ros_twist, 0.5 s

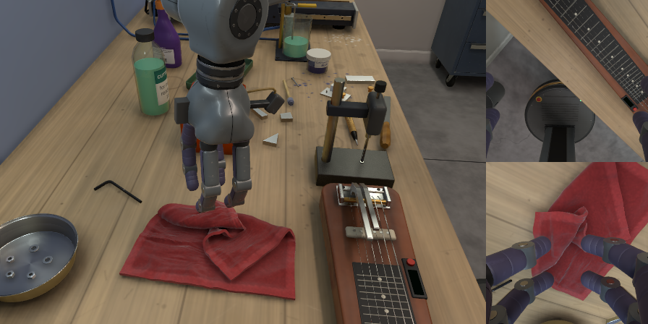R 633 -508 97, 10 -2 -99, 31 95 1, 31, tips 22 -25 176, 22 25 176, -22 25 176, -22 -25 176. L 616 -44 275, 0 0 -100, 0 -100 0, 151, tips 22 88 176, 22 -88 176, -22 -88 176, -22 88 176. Camera 885 -134 504, -50 -60 -62, -77 64 1

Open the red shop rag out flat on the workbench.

right_twist: {linear: {x: -0.004, y: 0.019, z: -0.068}, angular: {x: -0.02, y: -0.25, z: -0.26}}
right_gripper: {position: 0.038}
right_thumb: {thumb_x: 0.000, thumb_y: 0.002, thumb_z: -0.001}
right_index: {index_x: 0.000, index_y: -0.002, index_z: -0.001}
right_middle: {middle_x: 0.000, middle_y: -0.004, middle_z: -0.001}
right_ring: {ring_x: 0.000, ring_y: 0.004, ring_z: -0.001}
left_twist: {linear: {x: 0.000, y: 0.000, z: 0.000}, angular: {x: 0.00, y: 0.00, z: 0.00}}
left_gripper: {position: 0.151}
left_thumb: {thumb_x: 0.000, thumb_y: 0.000, thumb_z: 0.000}
left_index: {index_x: 0.000, index_y: 0.000, index_z: 0.000}
left_middle: {middle_x: 0.000, middle_y: 0.000, middle_z: 0.000}
left_ring: {ring_x: 0.000, ring_y: 0.000, ring_z: 0.000}
